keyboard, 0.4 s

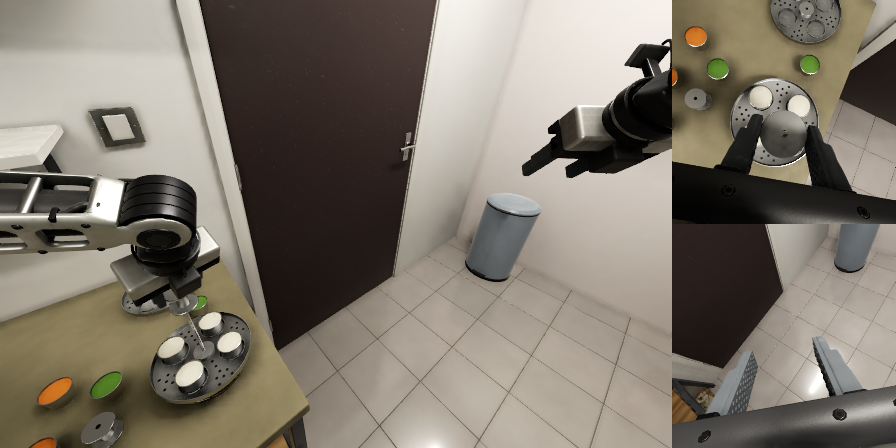R 353 136 393, 8 70 70, 99 0 -12, 57. L -259 305 289, -38 87 32, 63 0 77, 43. Base. Camera 542, 0 53 85, 100 0 0

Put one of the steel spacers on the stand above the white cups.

L> a15 f5 w12 x10
